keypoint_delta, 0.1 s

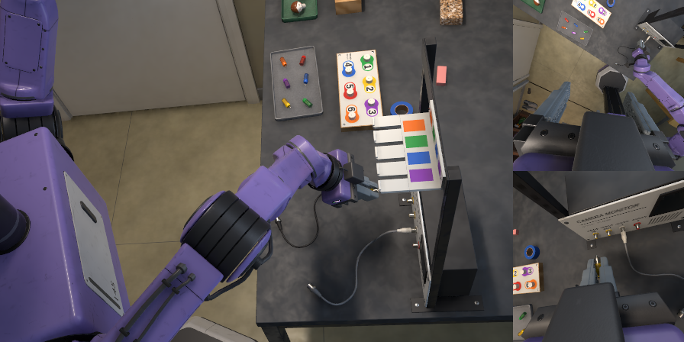R 43 1026 603, 58 80 13, -1 17 -99, 10. L -132 516 802, 0 100 0, 34 0 -94, 94. Camera 1155, -15 83 54, 98 18 0

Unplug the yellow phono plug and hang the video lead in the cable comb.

R465452492535472479535467498 L499499500500501499500501500
